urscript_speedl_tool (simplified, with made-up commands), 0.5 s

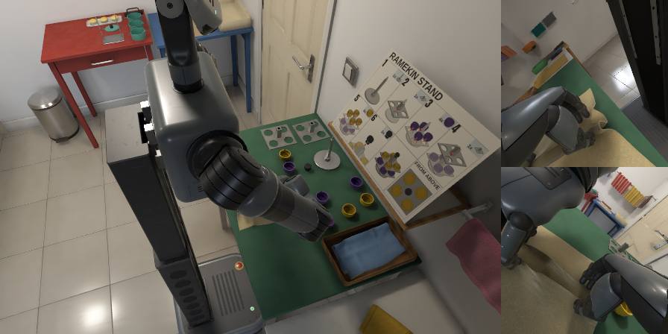R 105 1132 791, 1 100 1, -31 -1 95, 30, tips 17 26 123, 26 72 125, 6 72 124, -14 68 121. L -43 1132 741, 0 100 -2, -30 2 96, 27, tips 18 -27 123, 26 -71 125, 6 -71 124, -15 -68 121. Base. Camera 1148, -1 77 64, 100 1 0

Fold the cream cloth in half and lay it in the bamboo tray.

right: speedl(in_tool([0.000, 0.000, 0.000, 0.00, 0.00, 0.00]), a=5)
right: rq_move(109)
right: set_thumb([0.001, -0.026, 0.000])
right: set_index([0.001, 0.020, -0.002])
right: set_middle([0.000, 0.014, 0.000])
right: set_ring([-0.002, 0.021, 0.000])
left: speedl(in_tool([0.000, 0.000, 0.000, 0.00, 0.00, 0.00]), a=5)
left: rq_move(105)
left: set_thumb([-0.001, 0.029, -0.001])
left: set_index([0.003, -0.018, 0.000])
left: set_middle([0.000, -0.016, -0.001])
left: set_ring([-0.002, -0.022, 0.000])
set_base([0.000, 0.000, 0.000])
